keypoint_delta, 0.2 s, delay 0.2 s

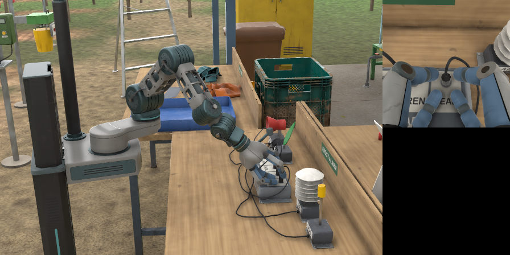R 267 772 1660, 70 72 1, -49 48 -72, 34, tips 0 -29 157, 29 0 157, 0 24 155, -23 0 155. Base. Camera 847, -1 33 94, 100 4 0

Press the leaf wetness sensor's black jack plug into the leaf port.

R494496500504495508493505493t500496501i504500501m500514504r485500504 B500500500
